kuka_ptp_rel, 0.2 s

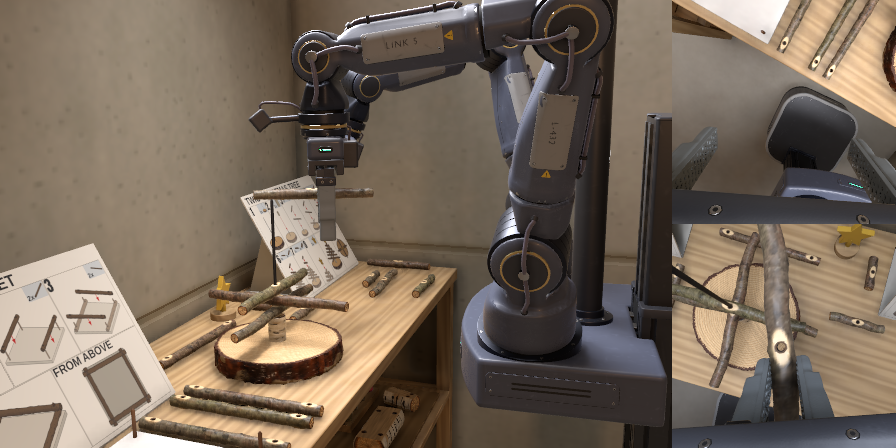R joints -16 16 14 99 -31 57 25, 472 -82 321, 35 10 -93, 28 -96 0, 20. L joints -4 -7 -8 102 -21 83 18, 331 330 342, 0 0 -100, 34 -94 0, 110. Torso joints 537. Base. Camera 29 1238 535, 30 -93 -20, -95 -30 -2

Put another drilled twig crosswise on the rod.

R: PTP_REL {A1 -6.19, A2 5.46, A3 -0.98, A4 -8.09, A5 -3.24, A6 6.42, A7 12.33}
R: GRIP(0.4)
